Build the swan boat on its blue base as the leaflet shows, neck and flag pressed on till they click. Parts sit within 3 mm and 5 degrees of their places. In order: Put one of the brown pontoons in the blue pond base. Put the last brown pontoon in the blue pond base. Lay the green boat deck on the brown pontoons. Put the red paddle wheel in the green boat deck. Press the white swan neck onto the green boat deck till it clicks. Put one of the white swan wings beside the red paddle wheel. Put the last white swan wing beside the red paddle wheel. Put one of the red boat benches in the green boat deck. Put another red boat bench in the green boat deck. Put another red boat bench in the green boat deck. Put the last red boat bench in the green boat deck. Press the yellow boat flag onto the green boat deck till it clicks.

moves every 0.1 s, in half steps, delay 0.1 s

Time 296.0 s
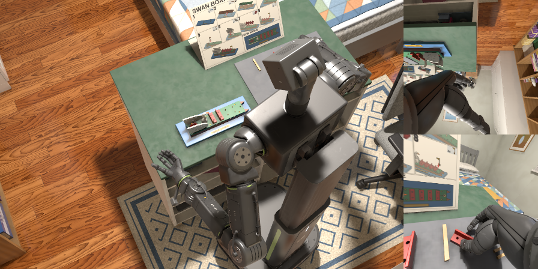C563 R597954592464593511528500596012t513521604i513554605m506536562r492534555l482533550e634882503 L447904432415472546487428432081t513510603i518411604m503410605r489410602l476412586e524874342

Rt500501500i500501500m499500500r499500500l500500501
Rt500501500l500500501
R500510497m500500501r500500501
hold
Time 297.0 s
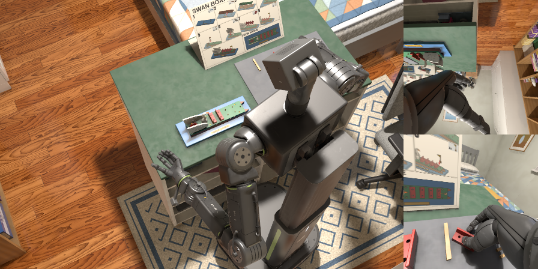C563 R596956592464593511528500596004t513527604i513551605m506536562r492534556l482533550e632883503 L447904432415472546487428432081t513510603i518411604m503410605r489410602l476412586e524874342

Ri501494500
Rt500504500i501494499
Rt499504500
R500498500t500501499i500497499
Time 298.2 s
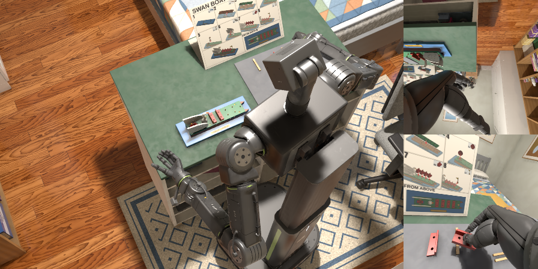C563 R589941585463593504509499600000t513532604i515543605m506536557r492534552l483533547e643875502 L447904432416472546487428432081t513510603i518411604m503410605r489410602l476412586e524874342

R438498439499450502500m500500497r500500498l500500498
R438498439499450502500
R438500439497450500500
R438500439497450500500t502512496m500501499r500501498l500501498
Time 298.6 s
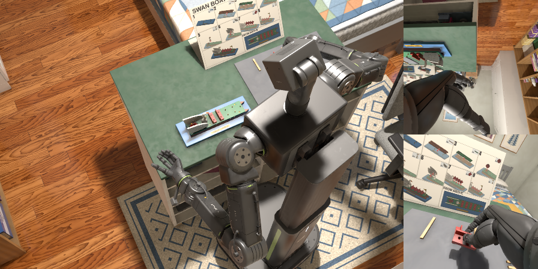C563 R579939575464593494482499598000t513531604i515543605m506536554r492534550l482533545e647869506 L447904432416472546487428432081t513510603i518411604m503410605r489410602l476412586e525875342

R438500439499450502500
R439498437500452500500
R438498439500452500500
R438498439500452500500i501489496m500501499r500501499l500501500
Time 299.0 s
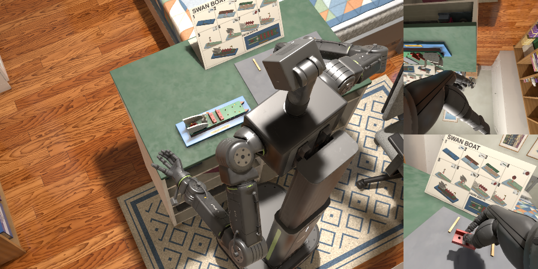C563 R569937565467593484456500590000t513532604i515543605m506537553r492535548l482534543e647864511 L447904432415472546487428432081t513510603i518411604m503410605r489410602l476412586e525875342

R436500438499450502500
R436500438499450502500
R436500438499450502500
R435502439500450500500
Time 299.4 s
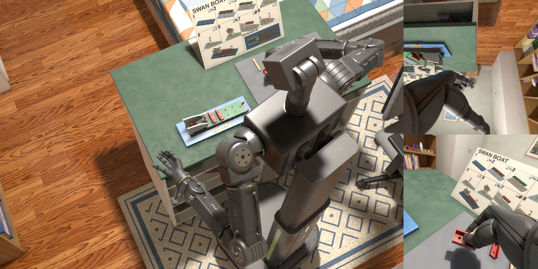C563 R559936555472593476433500575000t513532604i514544606m506538552r492535547l482535543e644862515 L447904432415472546487428432081t513510603i518411604m503410605r489410602l476412586e525875342

R435504439500452500500
R435504439500452500500
R436506438499452502500
R436506438499450502500
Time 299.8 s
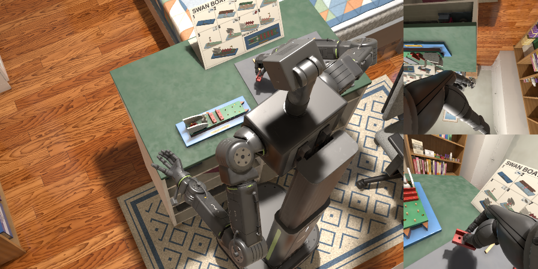C563 R549935545480593469416500554000t513532604i514544606m506538552r492535547l482535543e639864518 L447904432415472546487428432081t513510603i518411604m503410605r489410602l476412586e525875342

R436506438499452502500
R436508438500452500500
R436508438500452500500
R435506439500452500500
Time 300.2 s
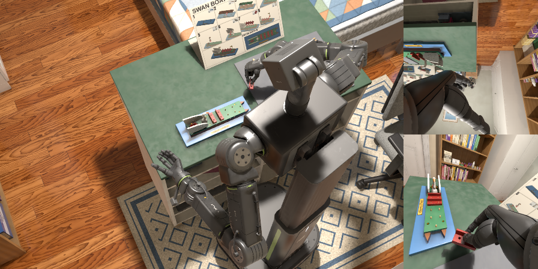C563 R539934534489593465404500529000t513532604i514544606m506538552r492535547l482535543e631869519 L447904432415472546487428432081t513510603i518411604m503410605r489410602l476412586e525875342

R436506438498452499500
R436506438500452500500
R436508438500452500500
R438508439500452500500
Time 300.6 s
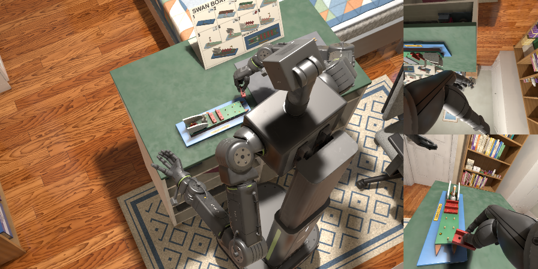C563 R529934524500593463400500502000t513532604i514544606m506538552r492535547l482535543e620874521 L447905432415472546487428432081t513510603i518411604m503410605r489410602l476412586e525875342

R436510438500452500500
R438520439500452500500
R440538440500454500500
R452552451500462500500
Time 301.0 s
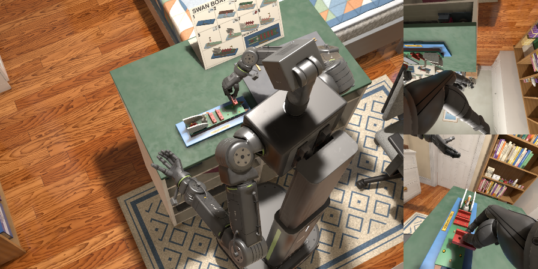C563 R519934514510593464403500474000t513532604i514544606m506538552r492535547l482535543e606878521 L447905432415472546487428432081t513510603i518411604m503410605r489410602l476412586e525875342

R470560466e437514485
R486546485
hold
R503514500
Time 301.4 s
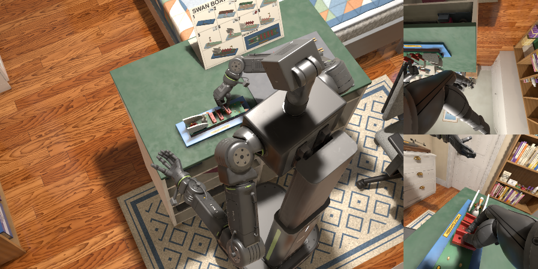C563 R512943508516593466409500459000t513532604i514544606m506538552r492535547l482535543e594881518 L447905432415472546487428432081t513510603i518411604m503410605r489410602l476412586e523874342

hold
hold
hold
hold
hold
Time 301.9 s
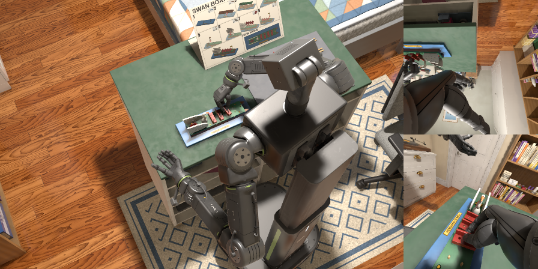C563 R513944508516593466409500459000t513532604i514544606m506538552r492535547l482535543e594881518 L447905432415472546487428432081t513510603i518411604m503410605r489410602l476412586e523874342

R503500500
R503496500
R503494500
hold
hold
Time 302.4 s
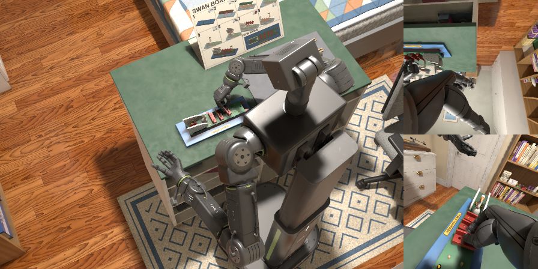C563 R513944508516593466409500459000t513532604i514544606m506538552r492535547l482535543e594881518 L447905432415472546487428432081t513510603i518411604m503410605r489410602l476412586e523874342

hold
hold
R503500500499500502500
R503500500498504503500
R503502500497508505500
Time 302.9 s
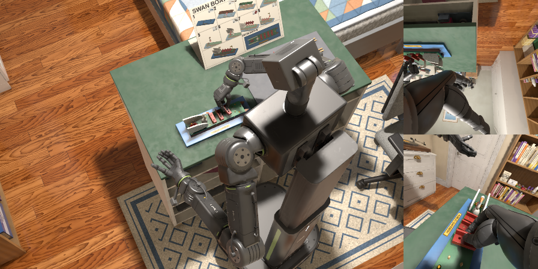C563 R513943508515593466409500459000t513532604i514544606m506538552r492535547l482535543e594881518 L447905432415472546487428432081t513510603i518411604m503410605r489410602l476412586e523874342

R504502501497512505500
R504502501495514507500
R504502501494516508500
R503502500493514507500
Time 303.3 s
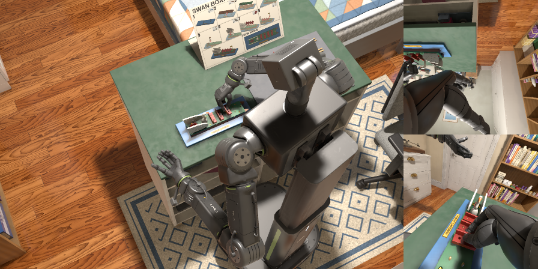C563 R513943508510592463406496465000t513532604i514544606m506538552r492535547l482535543e597882518 L447905432415472546487428432081t513510603i518411604m503410605r489410602l476412586e523874342

hold
R501504498498506503500
R500506500
R501508498
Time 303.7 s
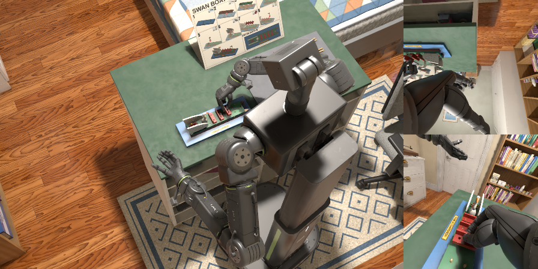C563 R513943508506591460405493470000t513532604i514544606m506538552r492535547l482535543e599883516 L447905432415472546487428432081t513510603i518411604m503410605r489410602l476412586e523874342

R503508500
R503510500
R503512500
R501514498
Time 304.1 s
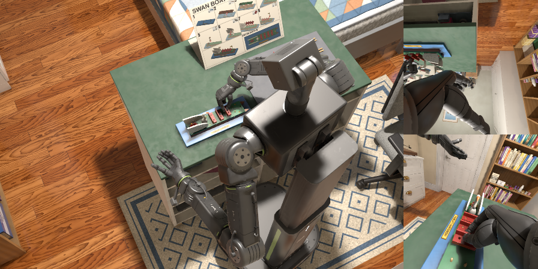C563 R513944508505591460405493471000t513532604i514544606m506538552r492535547l482535543e599883516 L447905432415472546487428432081t513510603i518411604m503410605r489410602l476412586e523874342

R501514498
R501502498
hold
hold
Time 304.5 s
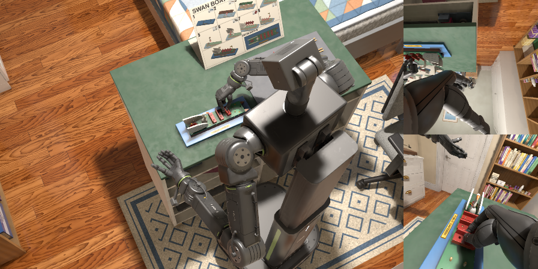C563 R513945508505592460405492471000t512533604i514544606m506538552r492535547l482535543e599883516 L447905432415472546487428432081t513510603i518411604m503410605r489410602l476412586e524874342

hold
hold
hold
hold
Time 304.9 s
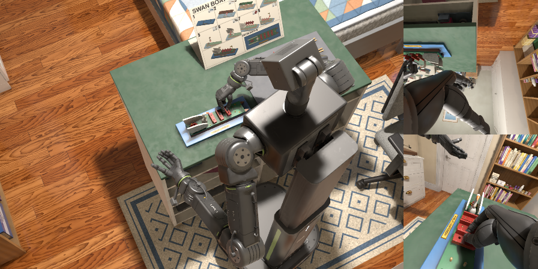C563 R513945508505591460405493471000t512533604i514544606m506538552r492535547l482535543e599883516 L447905432415472546487428432081t513510603i518411604m503410605r489410602l476412586e523874342

R501502498500502500500t503510496r499501499
R501502498502508501500
R502502497504510501500
R502502497509510504500
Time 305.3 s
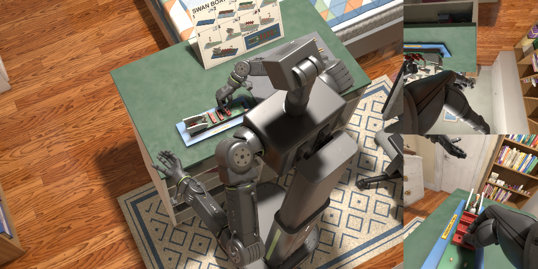C563 R513945508504592460404493473000t513532604i514544606m506538552r491536547l482535543e599883516 L447905432415472546487428432081t513510603i518411604m503410605r489410602l476412586e523874342

R503504495514504505500
R503504495517502507500
R503506495514498508500
R504508498
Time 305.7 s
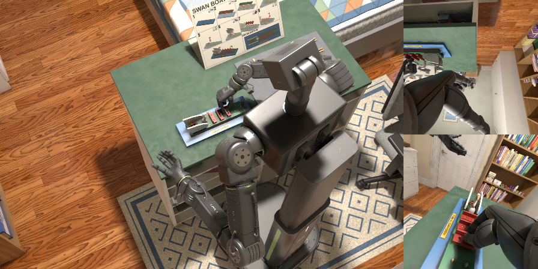C563 R513945507501594467404492475000t513532604i514544606m506538552r491536547l482535543e602883515 L447905432415472546487428432081t513510603i518411604m503410605r489410602l476412586e523874342

R503510500503498502500
R501518498
R500500500 L502504497
hold
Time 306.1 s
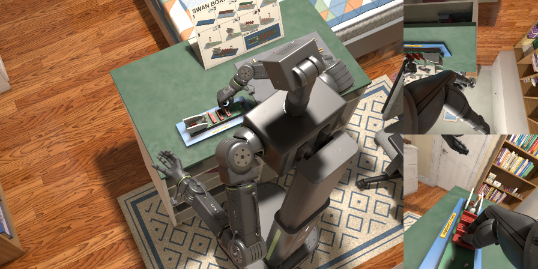C563 R513945507499595469404491474000t513533604i514544606m506538552r491536547l482535543e604883515 L447904432415472546487428432081t513510603i518411604m503410605r489410602l476412586e524874342

L501506498
hold
hold
R501510498
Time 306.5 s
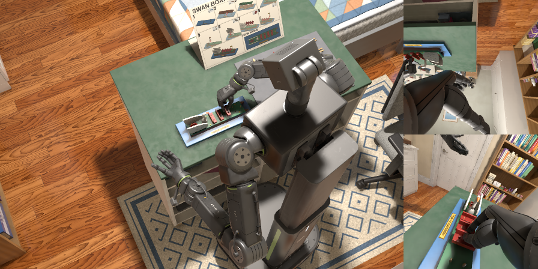C563 R513944507500595469404491474000t513532604i514544606m506538552r491536547l482535543e604883516 L447904432416472546487428432081t513510603i518411604m503410605r489410602l476412586e525874342

R503508500498498503500
R502506501493496507500
R502504501489494509500
R502504501
